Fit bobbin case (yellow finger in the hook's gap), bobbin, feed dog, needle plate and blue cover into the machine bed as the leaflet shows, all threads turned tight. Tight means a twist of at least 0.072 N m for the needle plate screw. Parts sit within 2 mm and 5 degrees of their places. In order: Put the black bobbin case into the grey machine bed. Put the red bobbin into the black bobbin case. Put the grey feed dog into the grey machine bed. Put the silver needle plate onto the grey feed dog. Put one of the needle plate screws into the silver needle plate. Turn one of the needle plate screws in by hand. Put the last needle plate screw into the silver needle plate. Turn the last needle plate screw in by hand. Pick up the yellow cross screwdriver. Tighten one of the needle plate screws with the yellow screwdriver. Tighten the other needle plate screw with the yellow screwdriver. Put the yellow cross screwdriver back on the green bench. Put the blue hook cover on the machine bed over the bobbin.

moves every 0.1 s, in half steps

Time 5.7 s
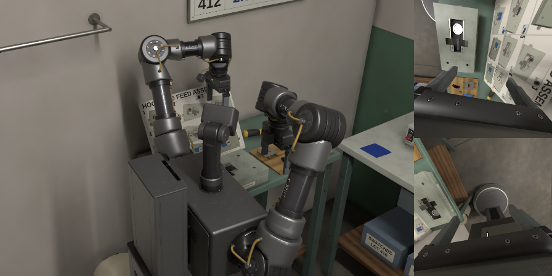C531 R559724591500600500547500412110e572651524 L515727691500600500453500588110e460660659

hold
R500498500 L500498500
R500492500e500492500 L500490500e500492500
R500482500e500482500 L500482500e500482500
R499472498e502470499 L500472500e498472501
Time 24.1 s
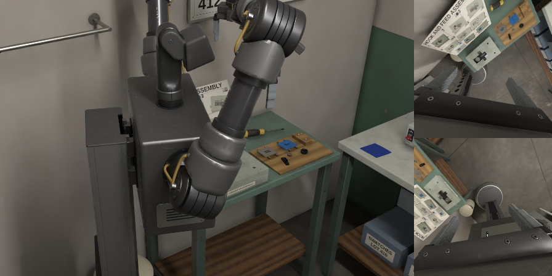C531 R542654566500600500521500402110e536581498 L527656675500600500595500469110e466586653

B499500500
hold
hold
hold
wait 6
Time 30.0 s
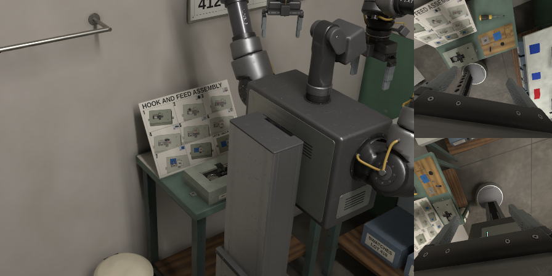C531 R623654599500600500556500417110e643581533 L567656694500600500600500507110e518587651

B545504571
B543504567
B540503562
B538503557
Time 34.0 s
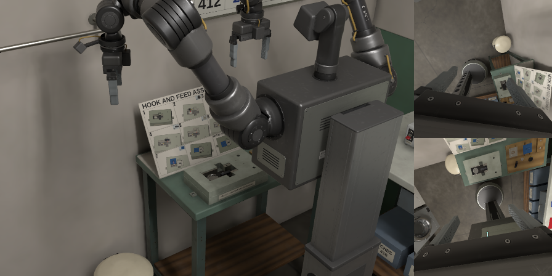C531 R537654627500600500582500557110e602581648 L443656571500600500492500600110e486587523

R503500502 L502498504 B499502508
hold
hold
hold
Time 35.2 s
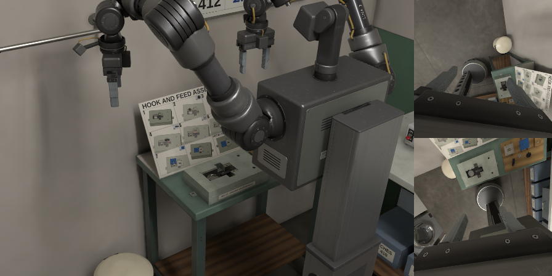C531 R543665634500600500589500546064e604585661 L443656569500600500491500600110e487587521

R551584559500530500500
R551582559500530500500
R551582559500532500500
R551584559500532500500e521540567
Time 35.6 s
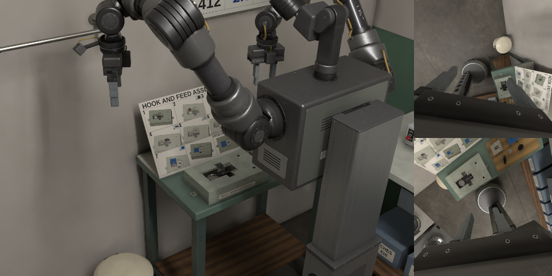C531 R552680645500600500596500529044e607593678 L443656569500600500491500600110e487587521

R550584560500530500500e520542561
R552584562500530500500e521546560
R551584559500532500500
R551584559500532500500
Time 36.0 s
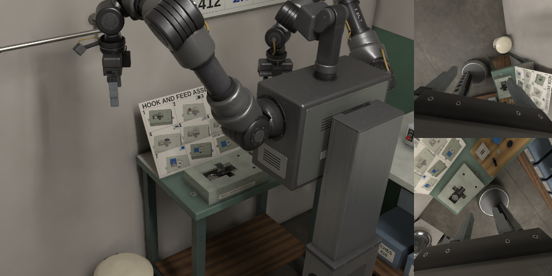C531 R564700659500600500600500504044e612603691 L443656569500600500491500600110e487587521

R551584559500530500500
R552584562503530500500
R552584562503532500500e530564554
R551584559500532500500e537566548
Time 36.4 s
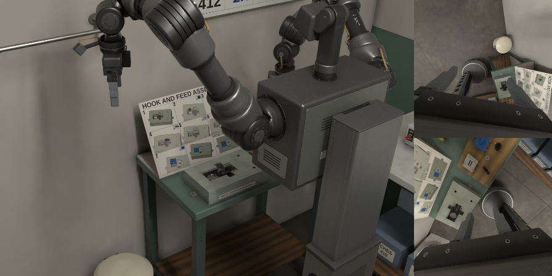C531 R574717671500600500598500482044e617616703 L443656569500600500491500600110e487587521

R551584559500530500500
R551582559502530501500
R553584560502532501500
R550584560500532500500
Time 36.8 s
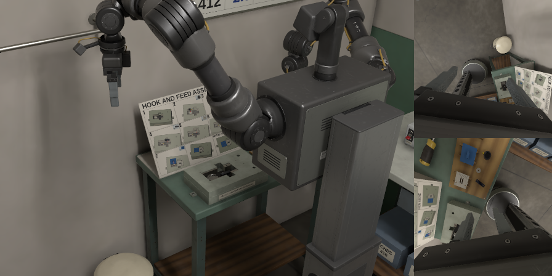C531 R583732682500600500593500464044e627632712 L443656569500600500491500600110e487587521

R550584560500530500500e572596534
R550584560502530501500e581608528
R551584559503532500500e579602520
R551582559501532498500
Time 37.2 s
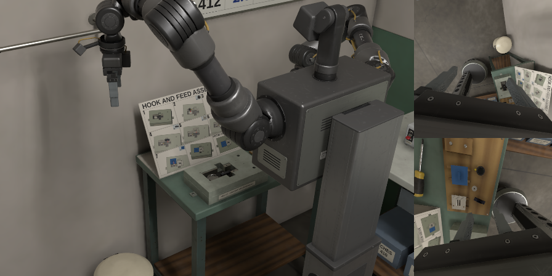C531 R595752696500600500581500442044e642652718 L443656569500600500491500600110e487587521

R550582560500530500500e569576500
R549582559502530501500e567574496
R545580554502528501500e552560493
R538572547502524501500e535544493
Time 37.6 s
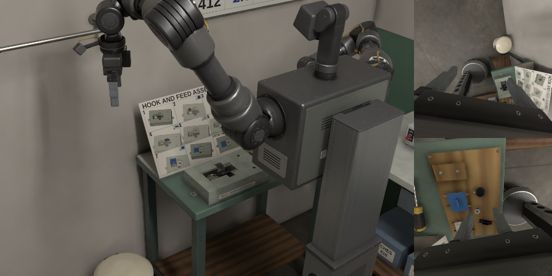C531 R605769707500600500567500426044e654666717 L443656569500600500491500600110e486586521

R527558534502518501500e519536494
R515540520502510501500
R506526509
R500514503500502500500
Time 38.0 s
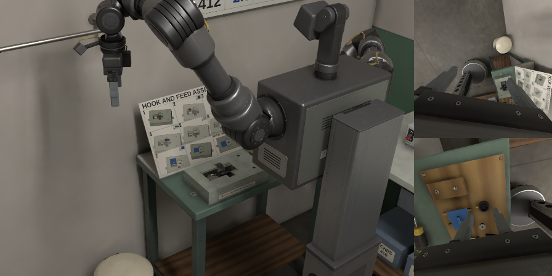C531 R609778712500600500561500421044e657672717 L443656570500600500491500600110e486586521

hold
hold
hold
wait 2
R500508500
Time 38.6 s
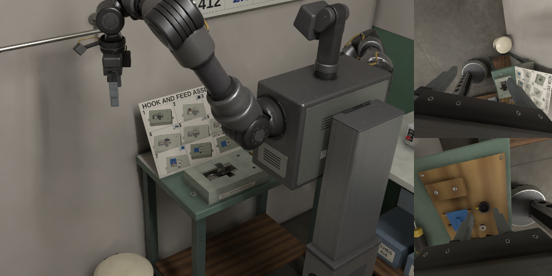C531 R609779712500600500560500420044e657672717 L443656569500600500491500600110e486586521

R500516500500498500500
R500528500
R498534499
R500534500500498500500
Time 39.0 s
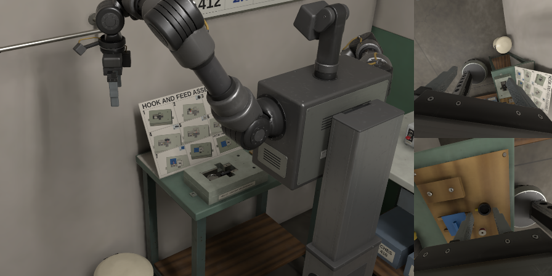C531 R609785712500600500561500421044e656675717 L443656569500600500491500600110e486586521

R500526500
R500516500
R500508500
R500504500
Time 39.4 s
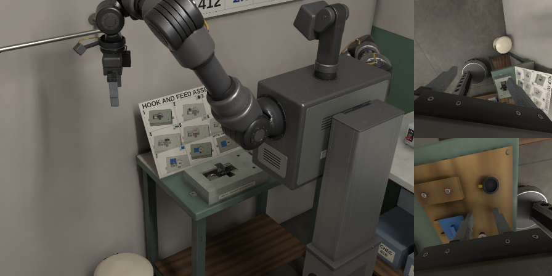C531 R609788712500600500562500421043e655678717 L443656569500600500491500600110e486586521

hold
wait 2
R500496500500500500500
R501488498
R507476500500504497500
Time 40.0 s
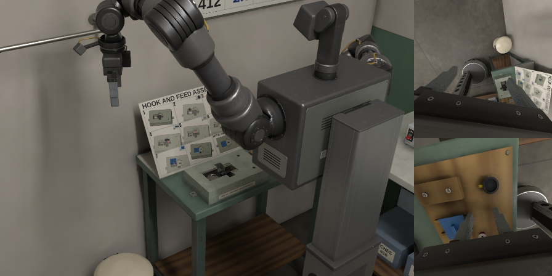C531 R609787712500600500562500421044e655677716 L443656569500600500491500600110e486586521

R518466503499512492516
R533458506497520480500
R547456507494528474500e493486503
R551466507494532471500
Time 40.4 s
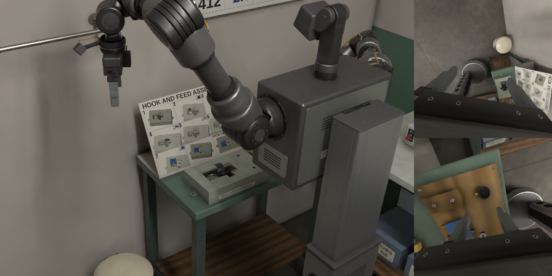C531 R615779713511599497551492414060e655673717 L443656569500600500491500600110e486586521

R551480507494532474500
R538492505495524479500
R523500502498514486500
R510506500
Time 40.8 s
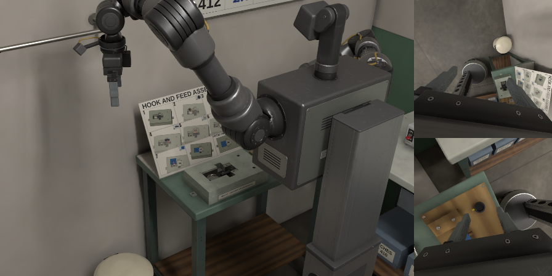C531 R622777714524597491533483407060e653673717 L443656569500600500491500600110e486586521

R504506501500502497500
R500504500
R500502500
hold
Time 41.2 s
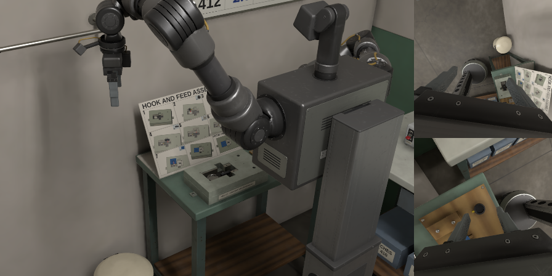C531 R623778714525596491532483407060e653674717 L443656569500600500491500600110e486586521

hold
R500498500503498507500
R499496502507494517500
R498492506513490534500
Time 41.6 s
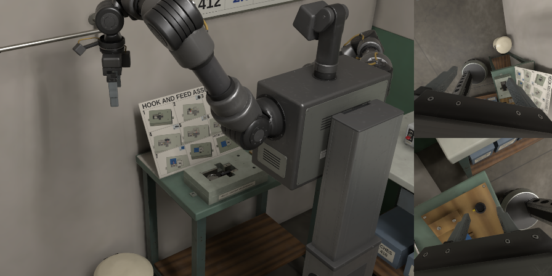C531 R623777715520598493535486407060e657673717 L443656569500600500491500600110e486586521

R498488506515488548500
R500488507515486555500
R498490506515486555500
R498498506511488543500
